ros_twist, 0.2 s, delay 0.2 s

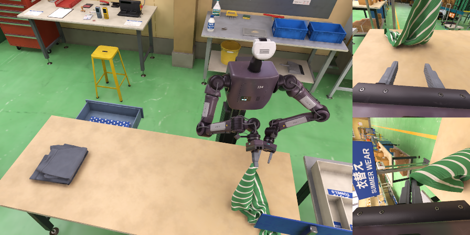R 603 -75 1181, 87 -2 -49, -49 -10 -87, 2. L 395 96 917, 86 -40 -31, -42 -91 0, 57. Base. Camera 1268 -504 2217, -70 2 -72, 2 100 1

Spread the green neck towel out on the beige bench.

right_twist: {linear: {x: 0.004, y: -0.028, z: 0.175}, angular: {x: -0.28, y: -0.61, z: 0.10}}
right_gripper: {position: 0.000}
left_twist: {linear: {x: 0.000, y: -0.002, z: 0.000}, angular: {x: 0.00, y: 0.00, z: 0.00}}
left_gripper: {position: 0.057}
cmd_vel: {linear: {x: 0.000, y: 0.000}, angular: {z: 0.00}}
